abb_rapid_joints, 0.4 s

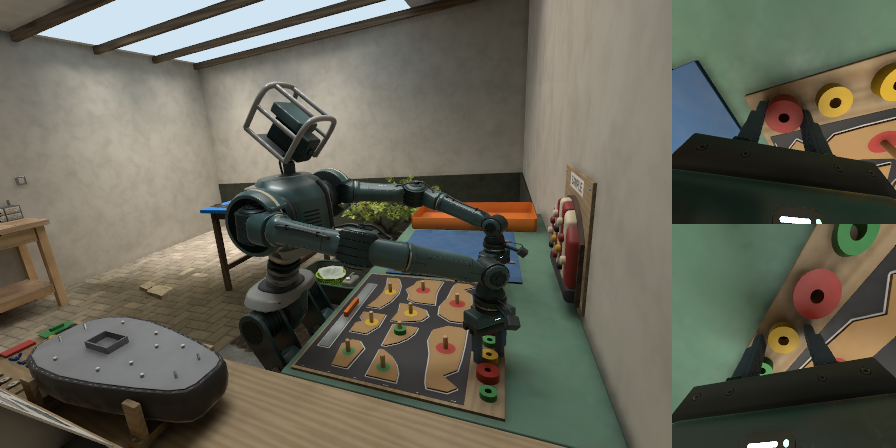R joints 85 11 -111 42 -77 72 -105, 614 -140 23, 0 0 -100, -71 -71 0, 54. L joints 85 23 -108 46 101 -73 -7, 612 244 24, -1 0 -100, -50 -87 0, 46. Torso joints 398. Base. Camera 637 -907 559, -44 86 -25, 90 43 -10
T_ROB_R: MoveAbsJ [85.2,10.6,-110.9,42.3,-77.0,72.0,-104.6], vmax, fine, tool0;
T_ROB_R: g_MoveTo 53.5;
T_ROB_L: MoveAbsJ [84.8,23.2,-108.3,46.4,100.7,-72.5,-7.4], vmax, fine, tool0;
T_ROB_L: g_MoveTo 45.9;
Set_torso [398.1];
Set_base [0.0,0.0,0.0];

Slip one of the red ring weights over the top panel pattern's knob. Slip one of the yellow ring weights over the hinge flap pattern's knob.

T_ROB_R: g_MoveTo 26.5;
T_ROB_L: g_MoveTo 34.8;
Set_base [0.0,0.1,0.0];
